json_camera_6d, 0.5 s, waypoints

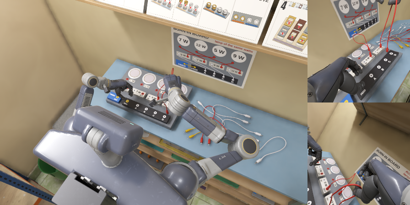R 68 -76 1146, 1 12 99, -17 -98 12, 6, tips 17 32 105, 18 62 108, 6 44 75, -10 40 66, -21 39 59. L -147 -35 1326, 35 67 66, -75 62 -23, 24, tips 15 -28 124, 24 -66 125, 6 -67 126, -10 -40 65, -21 -39 59. Base. Camera 1202, -9 -54 -83
{"right": {"position": [0.068, -0.076, 1.146], "rotation": [-0.985, 0.171, -0.006, -0.171, -0.978, 0.117], "gripper": 0.006, "thumb": [0.017, 0.032, 0.105], "index": [0.018, 0.062, 0.108], "middle": [0.006, 0.044, 0.075], "ring": [-0.010, 0.040, 0.066], "little": [-0.021, 0.039, 0.059]}, "left": {"position": [-0.147, -0.035, 1.326], "rotation": [0.558, 0.418, -0.717, -0.753, 0.619, -0.225], "gripper": 0.024, "thumb": [0.015, -0.028, 0.124], "index": [0.024, -0.066, 0.125], "middle": [0.006, -0.067, 0.126], "ring": [-0.010, -0.040, 0.065], "little": [-0.021, -0.039, 0.059]}, "base": [0.000, 0.000, 0.000]}

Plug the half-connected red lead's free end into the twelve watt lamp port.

{"right": {"position": [0.069, -0.077, 1.147], "rotation": [-0.985, 0.170, -0.007, -0.170, -0.979, 0.117], "gripper": 0.006, "thumb": [0.017, 0.032, 0.106], "index": [0.018, 0.062, 0.107], "middle": [0.006, 0.044, 0.075], "ring": [-0.010, 0.040, 0.066], "little": [-0.021, 0.039, 0.059]}, "left": {"position": [-0.051, -0.003, 1.280], "rotation": [0.558, 0.366, -0.745, -0.766, 0.573, -0.292], "gripper": 0.024, "thumb": [0.015, -0.027, 0.125], "index": [0.024, -0.066, 0.125], "middle": [0.006, -0.067, 0.126], "ring": [-0.010, -0.040, 0.066], "little": [-0.021, -0.039, 0.060]}, "base": [0.000, 0.000, 0.000]}
